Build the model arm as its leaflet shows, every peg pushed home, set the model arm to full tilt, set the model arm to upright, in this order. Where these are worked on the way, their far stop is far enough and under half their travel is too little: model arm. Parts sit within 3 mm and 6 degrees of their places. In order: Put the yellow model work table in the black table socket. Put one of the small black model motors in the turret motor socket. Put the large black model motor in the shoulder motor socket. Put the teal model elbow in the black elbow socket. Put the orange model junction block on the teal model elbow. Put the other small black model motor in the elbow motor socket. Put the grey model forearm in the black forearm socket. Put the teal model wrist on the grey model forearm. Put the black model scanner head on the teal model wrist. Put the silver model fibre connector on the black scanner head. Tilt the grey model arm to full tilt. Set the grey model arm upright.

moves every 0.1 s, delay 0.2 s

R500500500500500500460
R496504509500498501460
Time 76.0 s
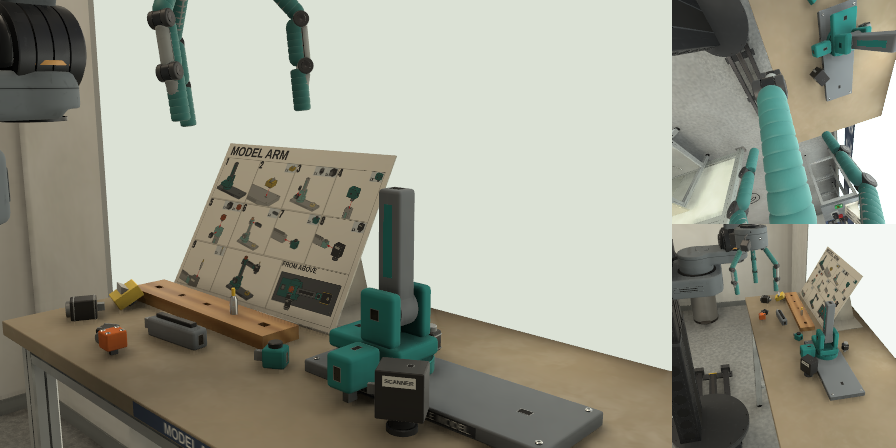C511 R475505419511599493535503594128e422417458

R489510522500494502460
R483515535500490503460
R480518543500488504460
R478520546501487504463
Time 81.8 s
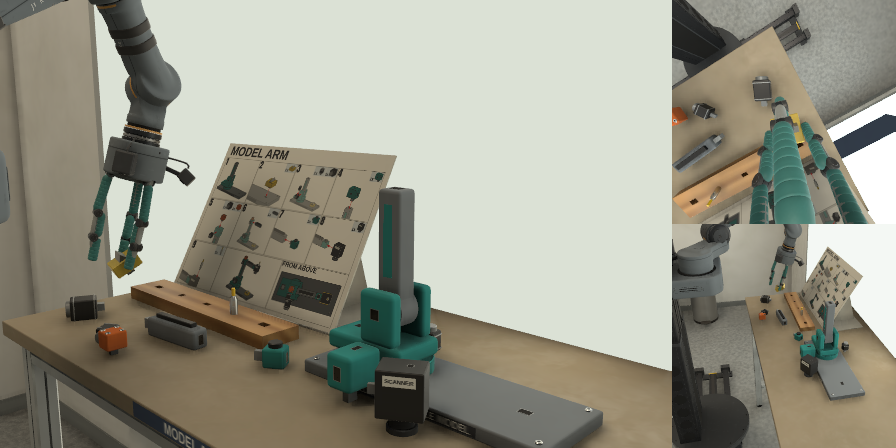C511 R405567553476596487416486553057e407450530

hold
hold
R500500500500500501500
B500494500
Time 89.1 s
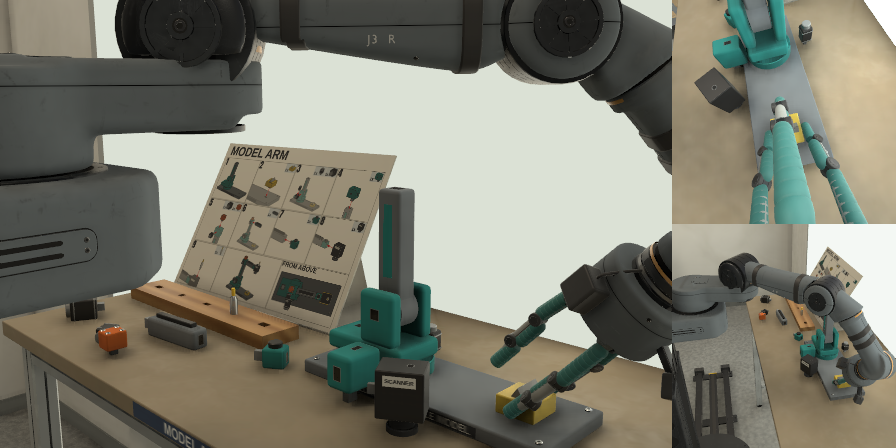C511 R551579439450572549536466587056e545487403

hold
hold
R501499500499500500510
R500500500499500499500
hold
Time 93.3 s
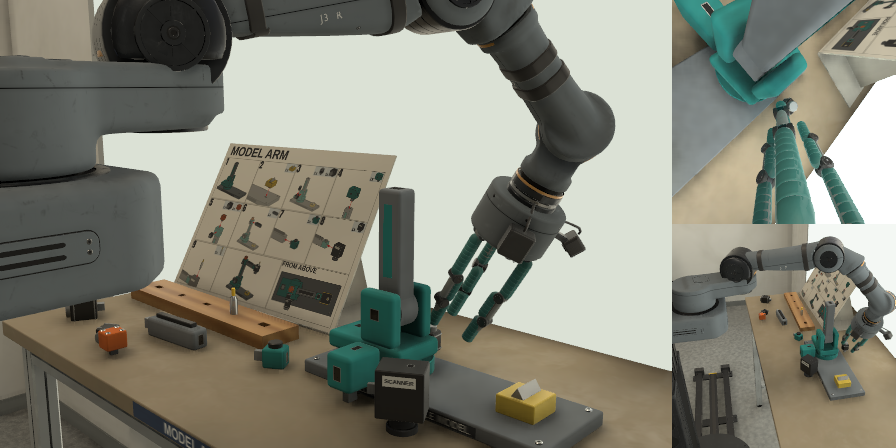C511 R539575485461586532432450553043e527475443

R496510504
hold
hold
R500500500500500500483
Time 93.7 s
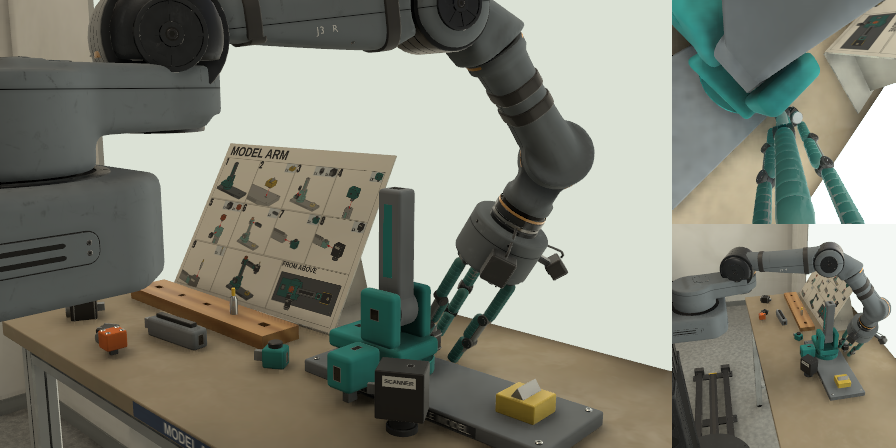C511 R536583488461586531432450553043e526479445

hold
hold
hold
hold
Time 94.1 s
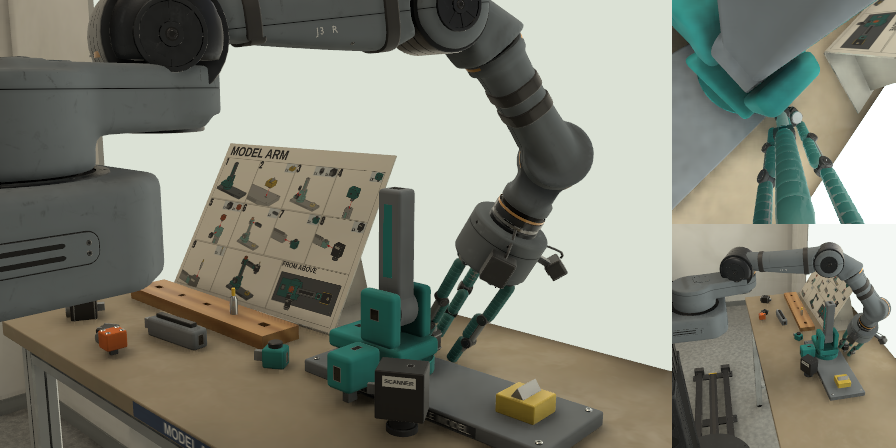C511 R536583488461587531432450553037e526479446

hold
hold
R500500500500500500507
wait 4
R500487501501498499500
R499475502501494498500
R498475504501489497500
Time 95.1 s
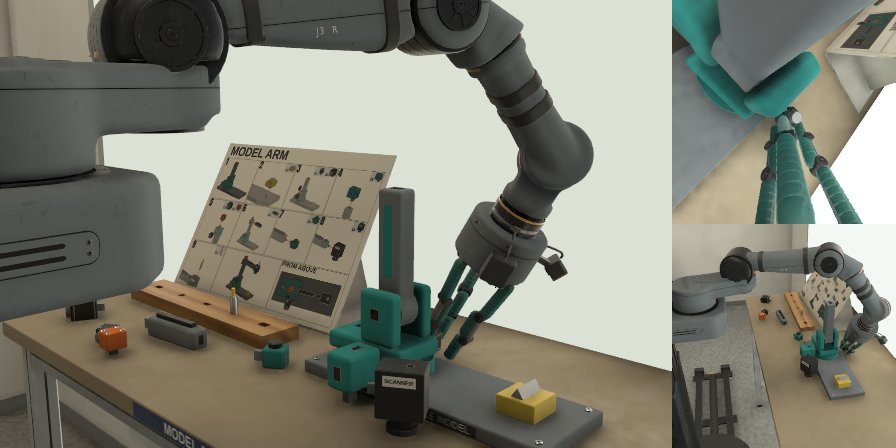C511 R536583488461587531432450553029e526479445

R496483507502484496500
R497488508503482496500
R497490507503481496500
R497489506502481495500
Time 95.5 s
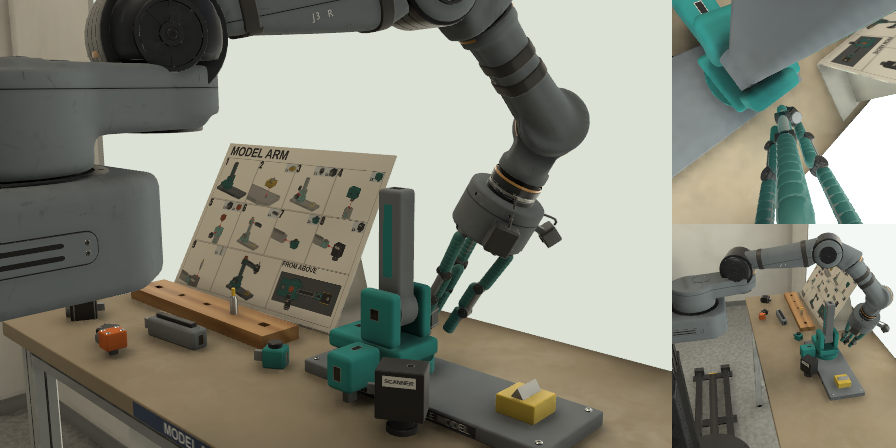C511 R535573489461588528422452541029e524472447

R496489506502482495500
R496490507502482496500
R496491506502482496500
R496491505502481496500
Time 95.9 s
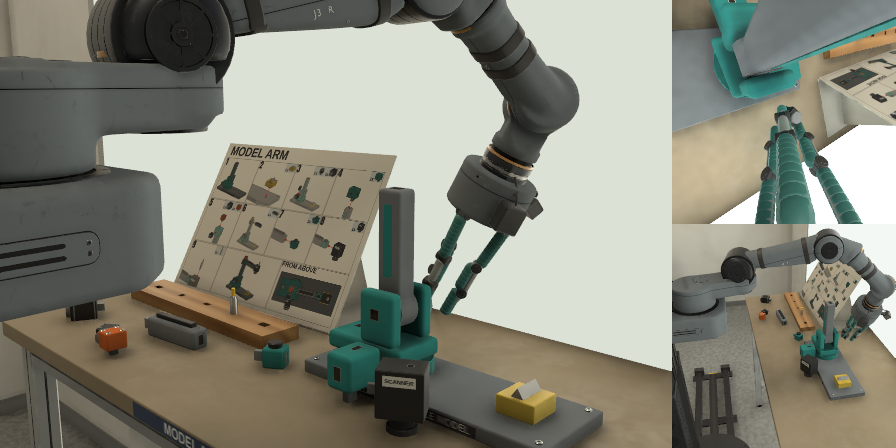C511 R533569492461590520411457516029e521470451

R495491505502481496500
R495491505502482496500
R495491505501482496500
R494492504501481496500
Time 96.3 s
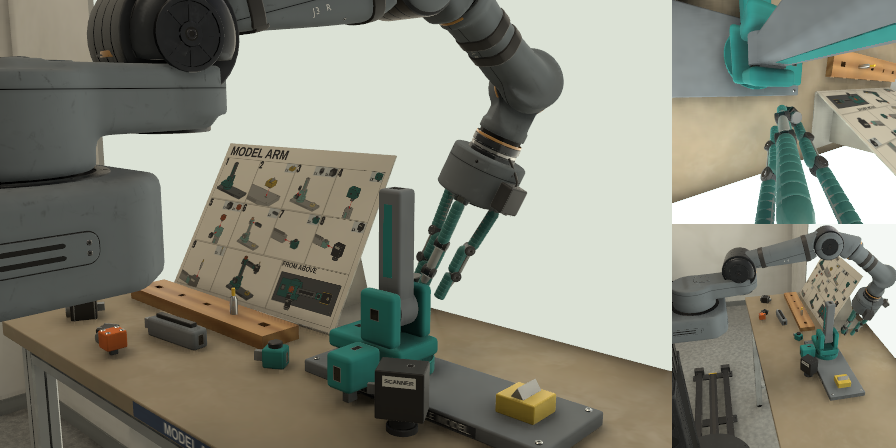C511 R531565495462592511408463489029e519469455

R494493503501481496500
R494493503501482496500
R494494503500481496500
R493495502499481497500
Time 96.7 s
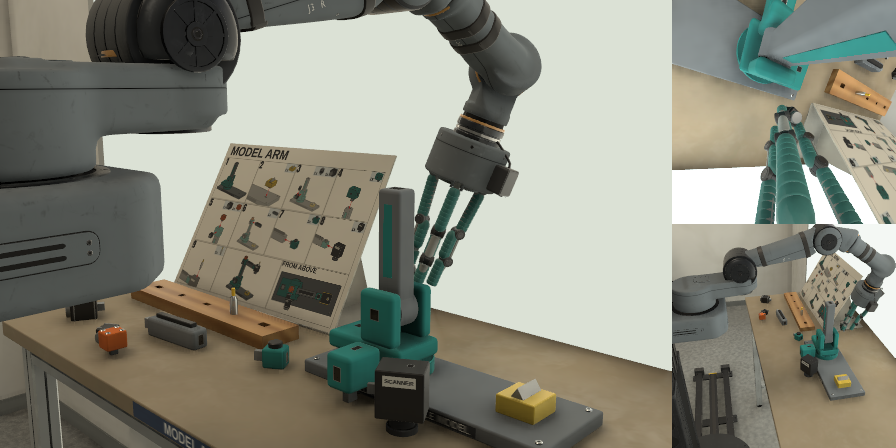C511 R529561496466594503412469463029e515467459

R493495502499482497500
R493496501499481497500
R492497501499481497500
R491497500499481497500
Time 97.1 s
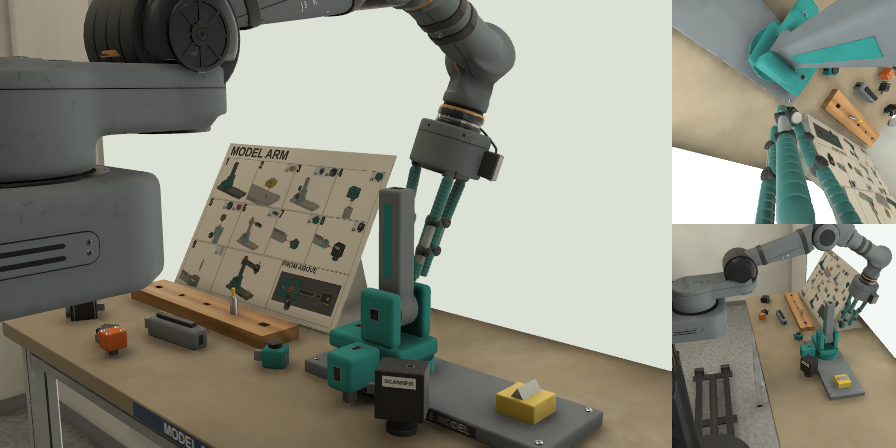C511 R527559497471596494424474440029e511465463

R491498499498481498500
R491499498497481498500
R491500498497482497500
R490500498497482497500
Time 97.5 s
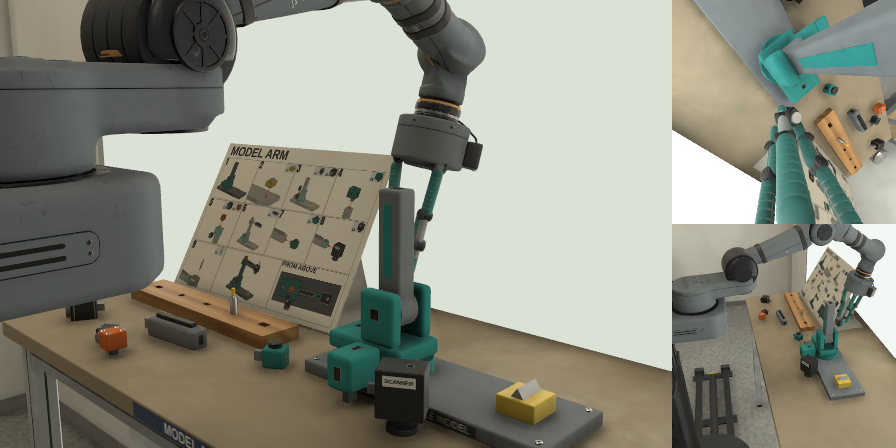C511 R523557497479597485443475421029e505463466

R490500498497481498500
R491500497497481498500
R492501496497482498500
R491501496497482498500
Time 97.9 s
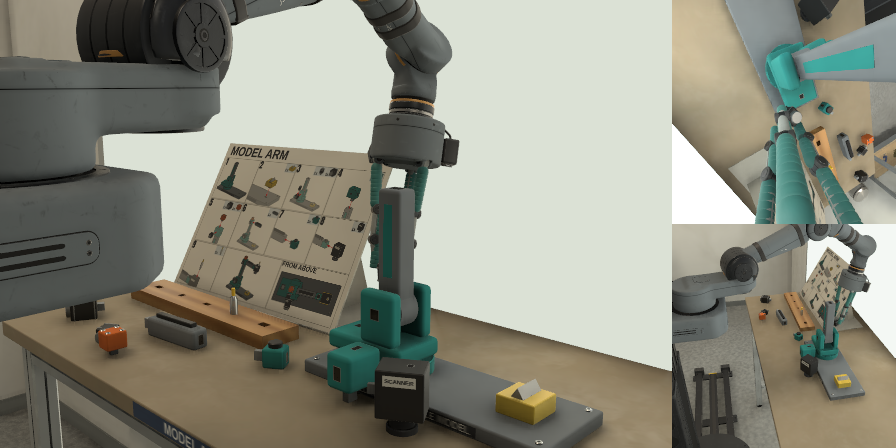C511 R519557497488596476466473410029e499461470

R491501495496481498500
R491500496496481498500
R491501495496481498500
R492502494496482498500
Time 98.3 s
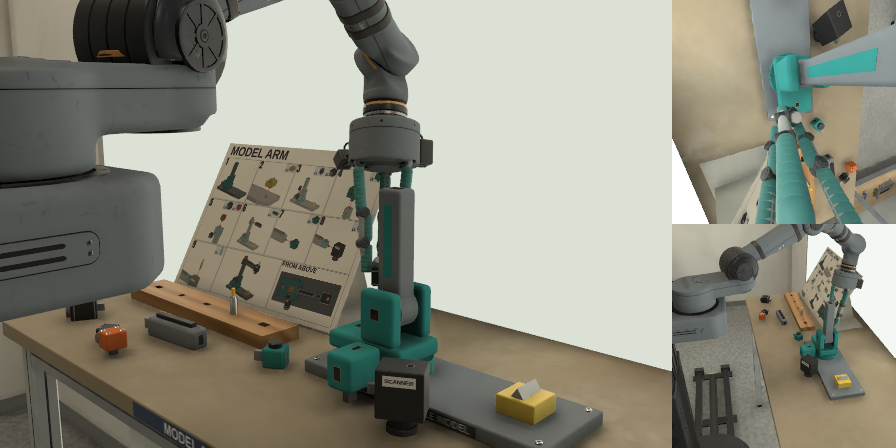C511 R515558495499595470492470405029e492458473

R492502494496482499500
R492501495495481499500
R492502495495482498500
R491502494495482498500
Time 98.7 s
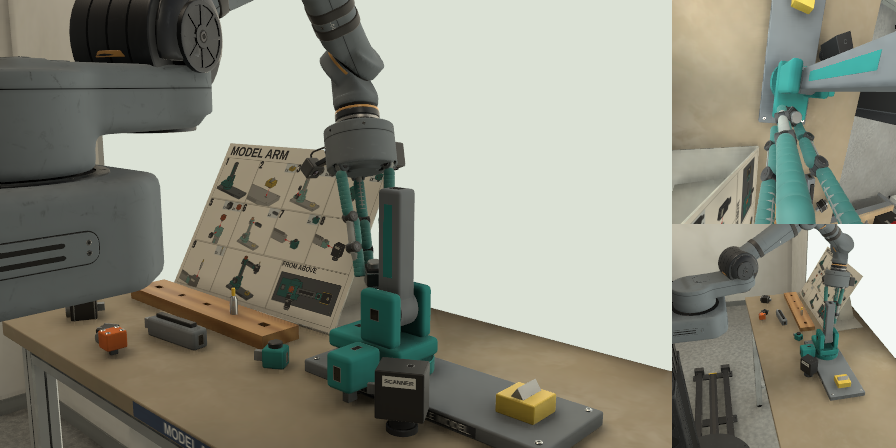C511 R512559493510593465517464408029e486455475

R492502493495482499500
R492502493495482499500
R492503494495482499500
R492504494495482499500
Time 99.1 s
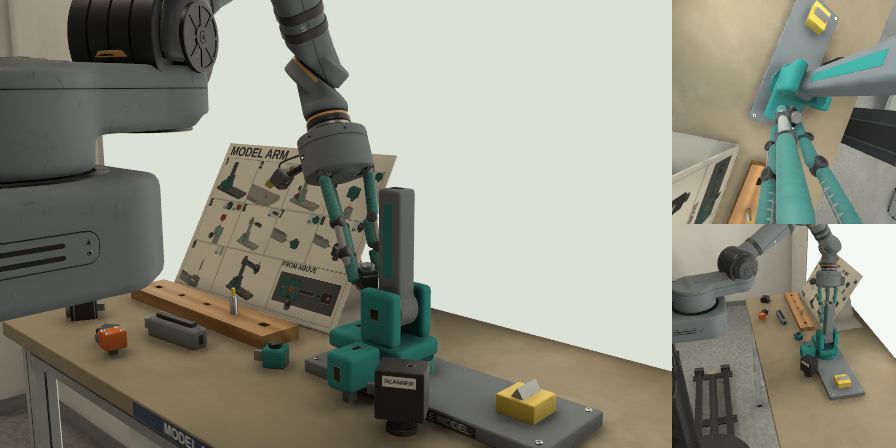C511 R508559490523590463540457419029e478453476

R493505494496484499500
R495512495497490499500
R498518497498495500500
R500514499
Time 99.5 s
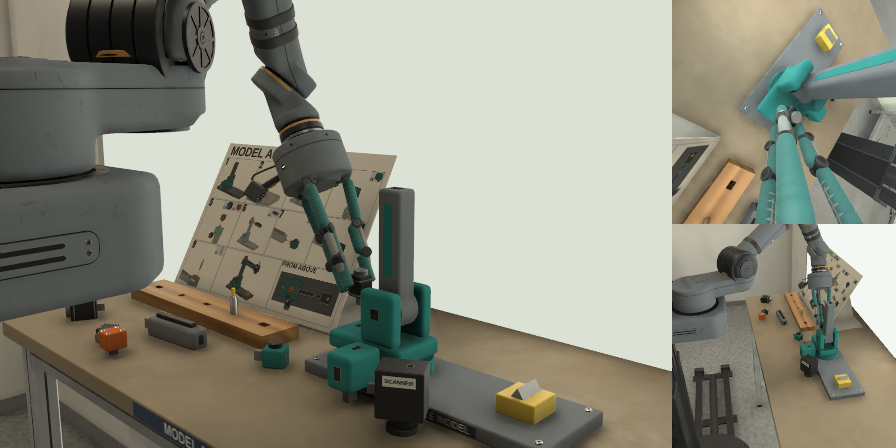C511 R505561488534587465559451436029e472452477

hold
hold
hold
hold
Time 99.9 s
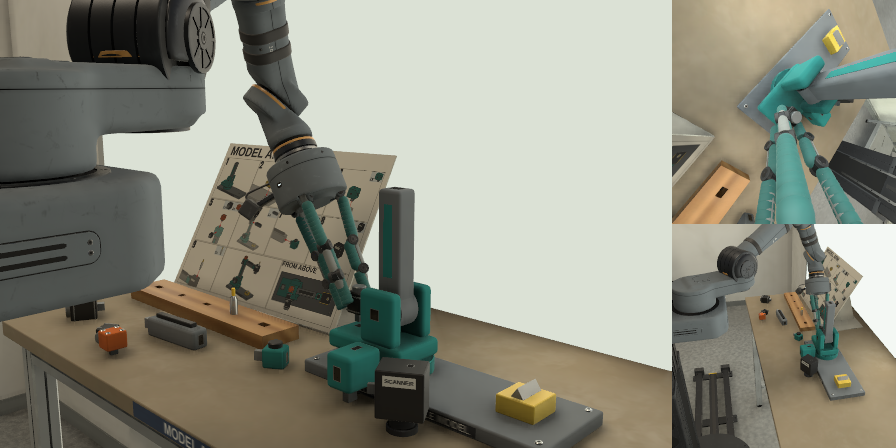C511 R505566487536586464562450439029e471455480

hold
hold
hold
R500504500501500499500
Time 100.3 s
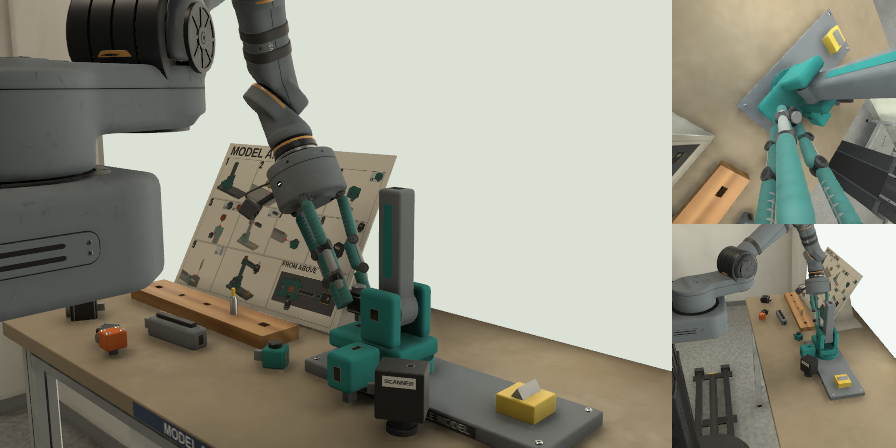C511 R505566487536587465562450439029e472455479

R501508501
R501508501
R500506501
R500503500
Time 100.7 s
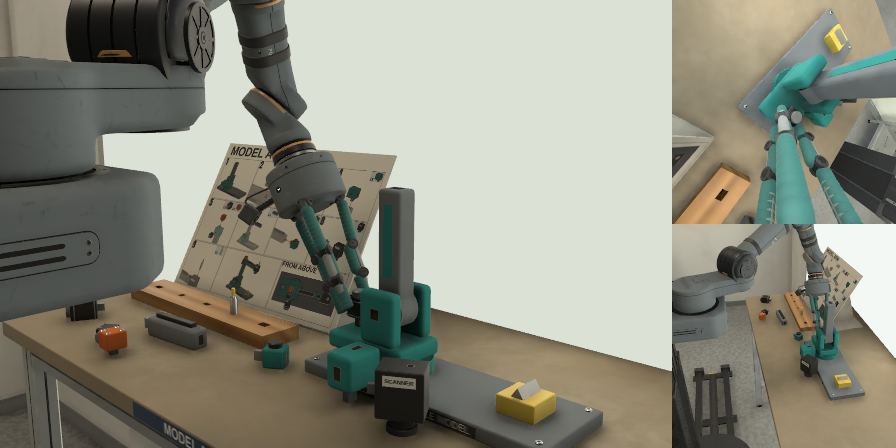C511 R505568487536586465561450439029e471456480

hold
hold
R500503500
R500506500
R500507500
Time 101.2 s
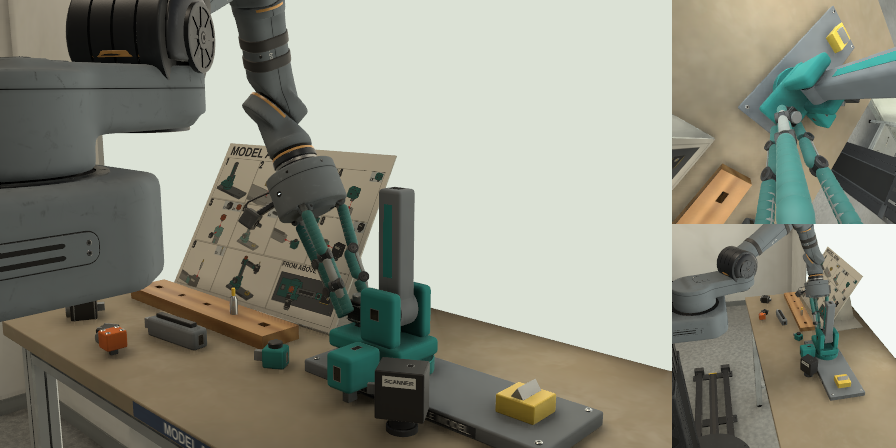C511 R505569487536587465561450439029e472457481

R500505500501500500500
hold
hold
R500501500
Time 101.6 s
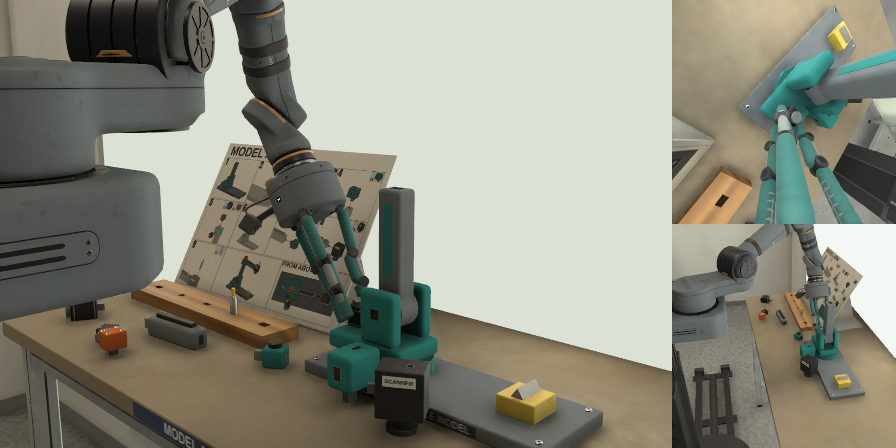C511 R505571487537586465561449439029e472459481

R500500500
R500499500
hold
hold
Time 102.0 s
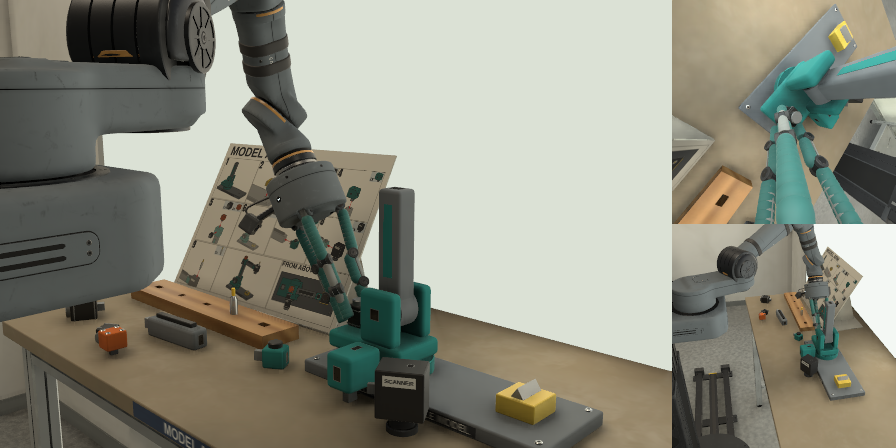C511 R505571487537587466561450438029e472458481

R500500500500500500514
R500500500501500500510
hold
hold
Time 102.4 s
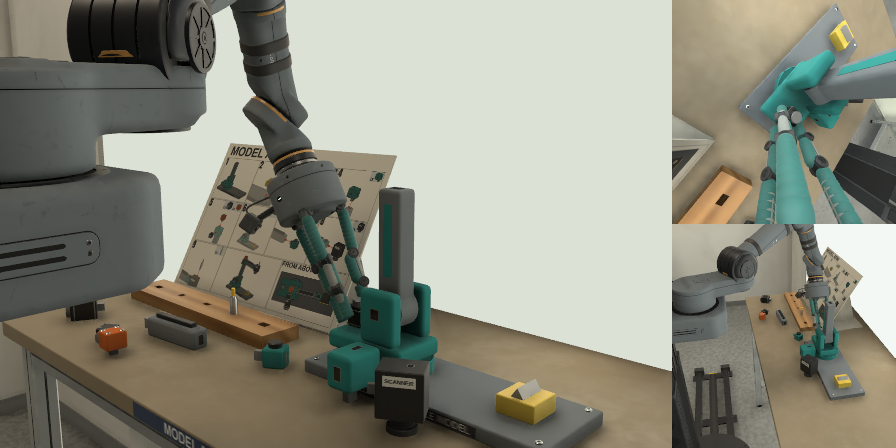C511 R505571487536587466561450438030e472458481

hold
R494487505
R487475511500499501515
R475475516500496502500
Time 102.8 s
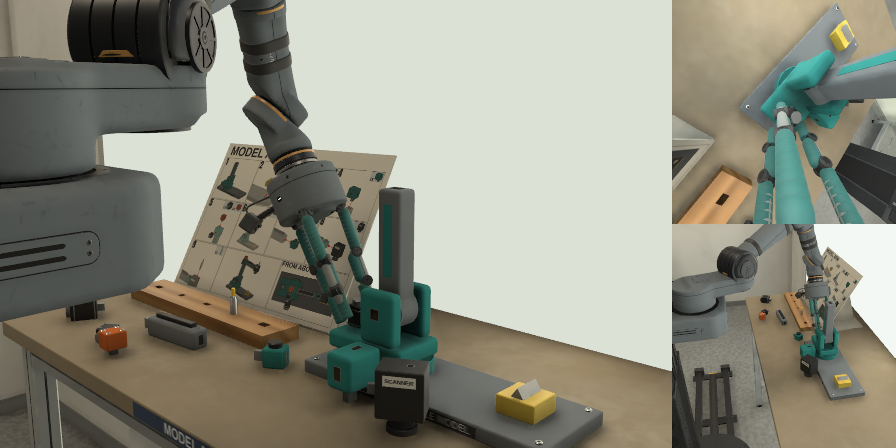C511 R505571487536587467561451438039e472458481

R465483519500492504500
R456493522501489505500
R451501523501487506500
R449505522501486507500
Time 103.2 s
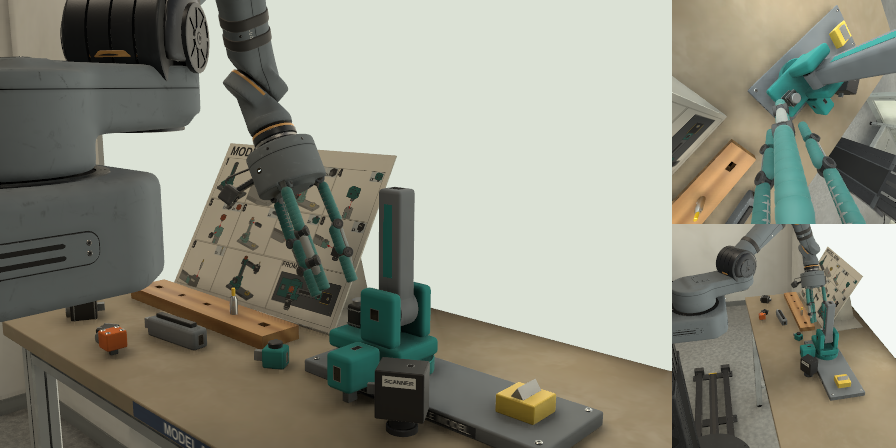C511 R495562493535589470567453442052e464451479

R449505522501485508500
R449505522502485508500
R449505522502486507500
R449504522502486507500
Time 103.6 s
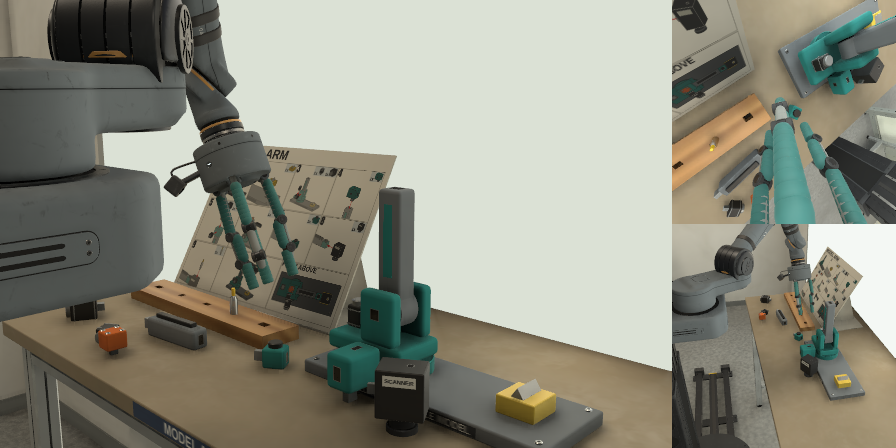C511 R473563503532592478581461457054e451451481

R449504522502485508500
R450505522502485508500
R449505522502486508500
R449504523502486508500
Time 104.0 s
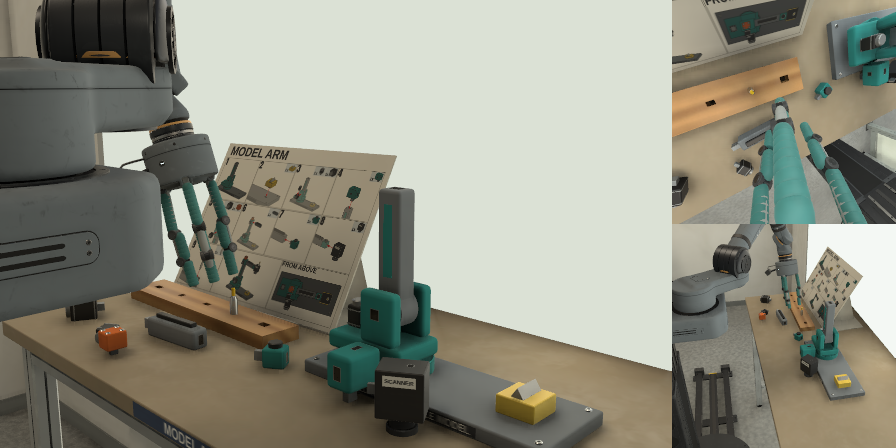C511 R451565512526596486593471475054e439452482

R449505522502485507500
R449505522502485507500
R449504522502486508500
R450504523502486508500
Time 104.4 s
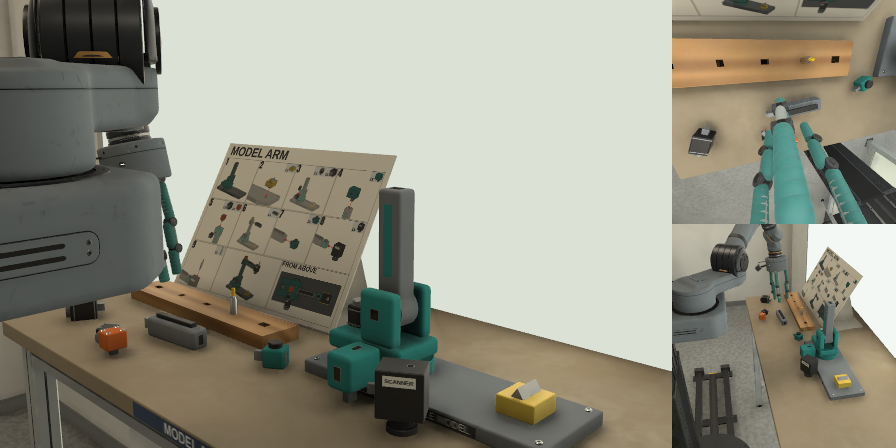C511 R429567521518598493598482496054e428457484

R450505522502486508500
R449505522502485508500
R451506521502486507500
R465514516502490505500
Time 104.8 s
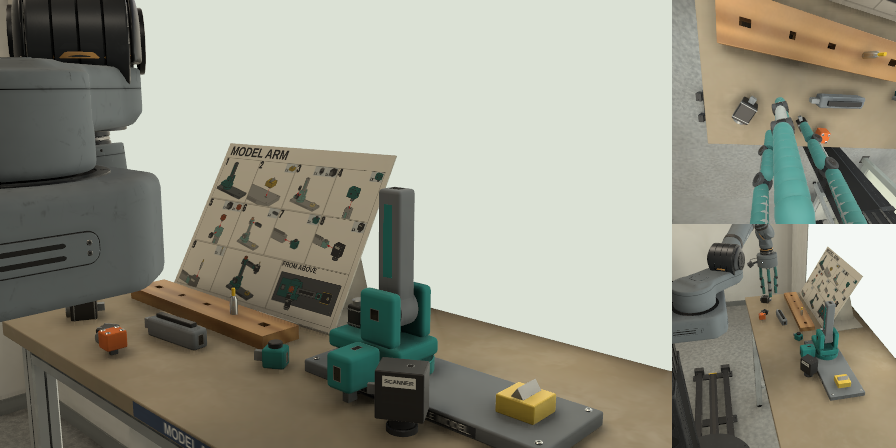C511 R407569530508600498598492517054e418465485

R481521509502495504500
R494515505
R499505502
hold
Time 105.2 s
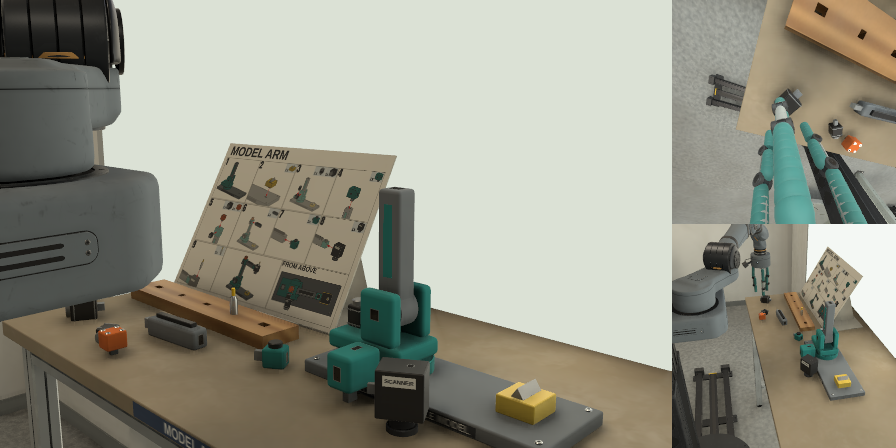C511 R391574537501600500595499532054e411476487

R500500500500500500500
hold
hold
hold
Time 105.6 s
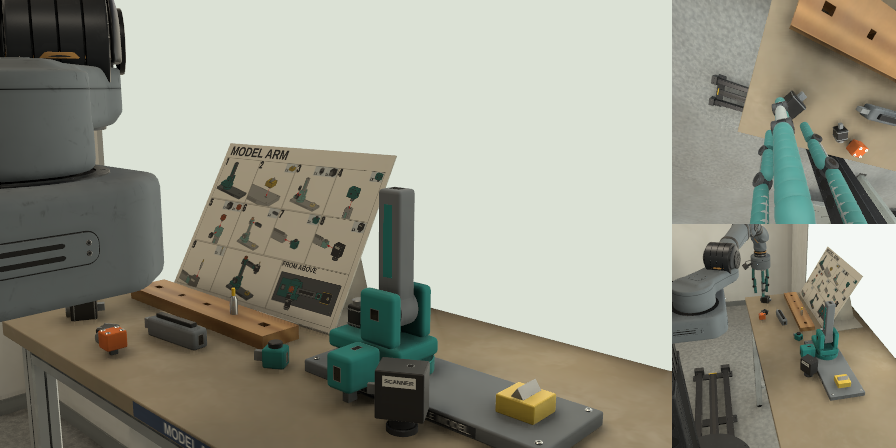C511 R390575537500600500595500532054e411477488

hold
R500509500
R499519500
R499523499
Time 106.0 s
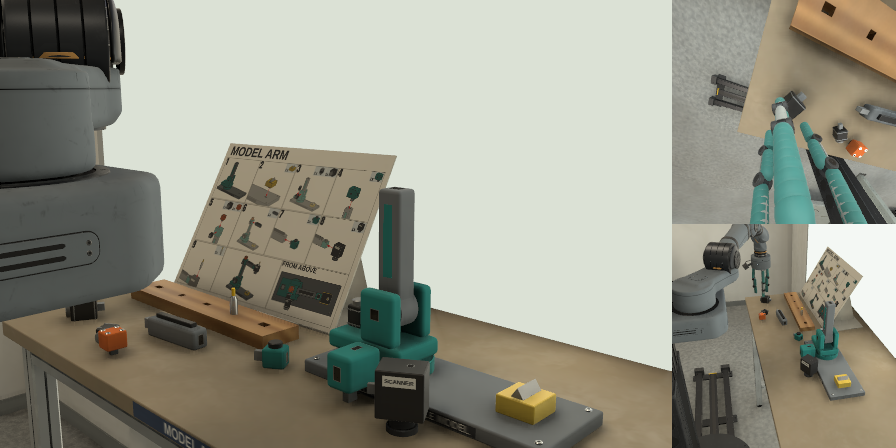C511 R390576537500600500595500532054e411477488

R499519499
R500511500
hold
hold
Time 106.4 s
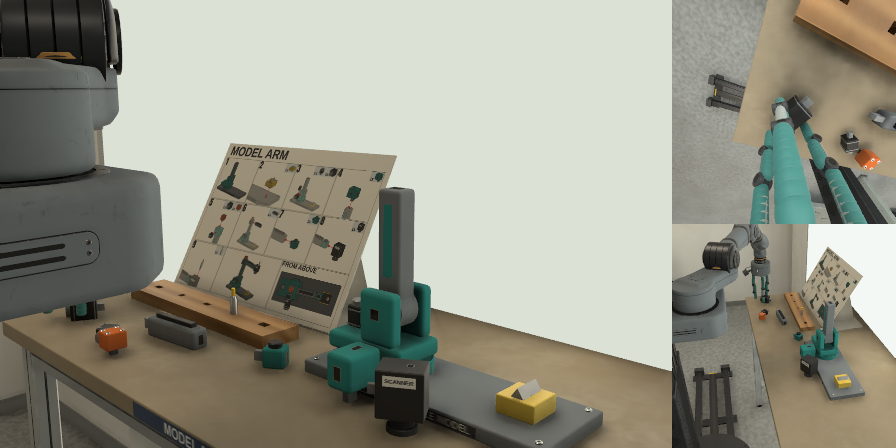C511 R390584537500600500595500532054e410484488

R500500500500500500483
hold
hold
hold
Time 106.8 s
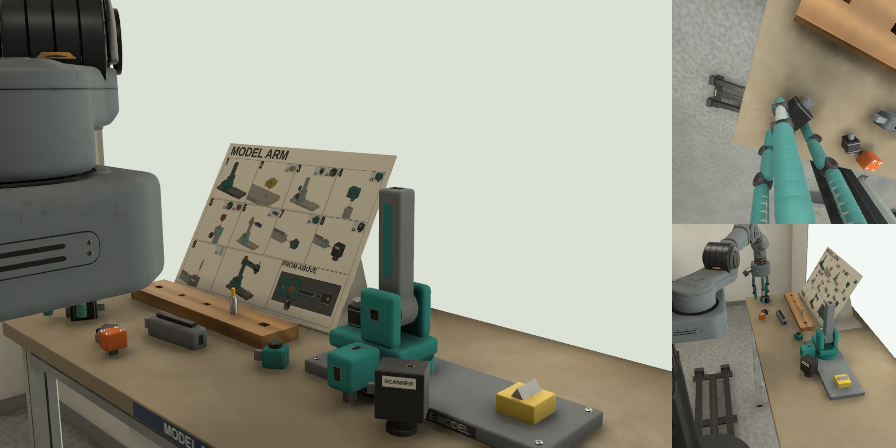C511 R390585537500600500595500532051e410484488

hold
hold
hold
R500500500500500500507
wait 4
R504487497
R510474493500499500500
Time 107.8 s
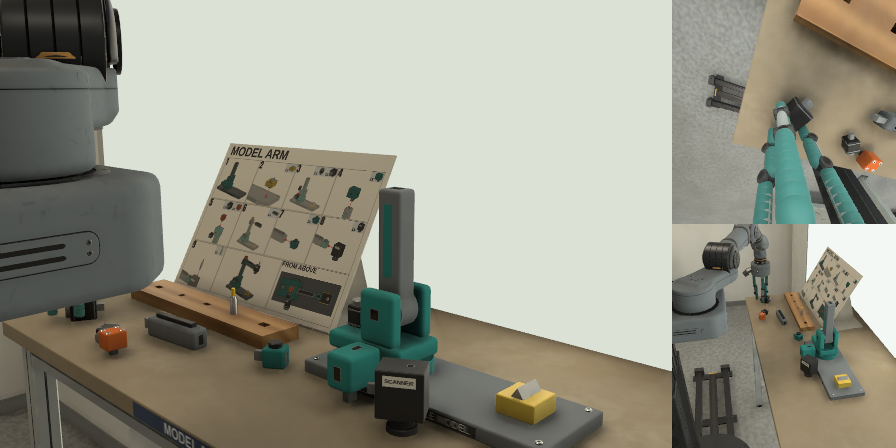C511 R390585537500600500595500532040e410484488

R523471483500496500500
R535478472499494500500
R540481468499494500500
R540481468499494500500
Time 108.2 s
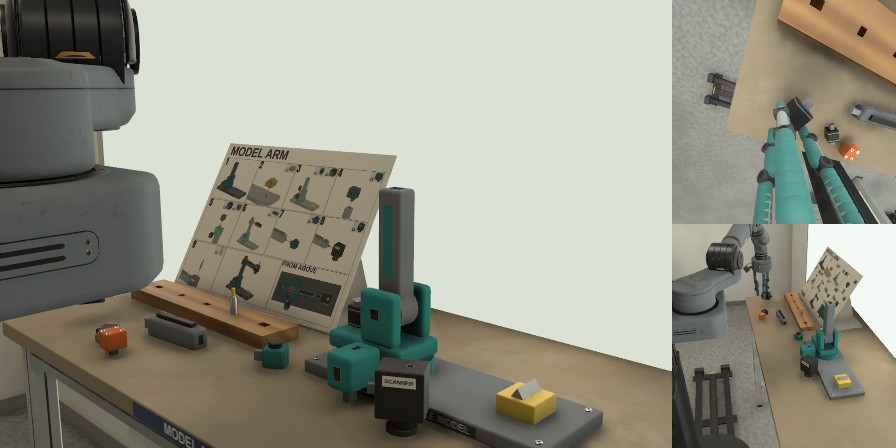C511 R397576532500600502593499536040e414472487

R540481468498494499500
R540482468498494499500
R540482469499494500500
R539482470499494500500e527471483
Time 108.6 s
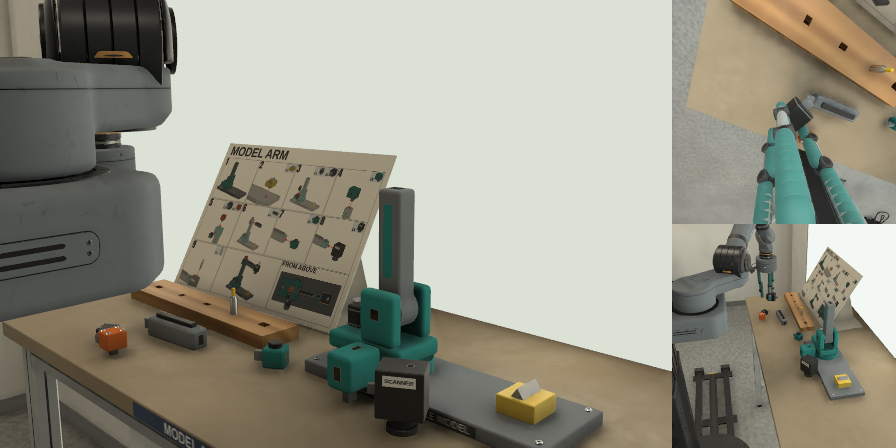C511 R414568519500600502590499544040e427454480

R535484473498495499500
R527488479498496499500
R514494488
hold
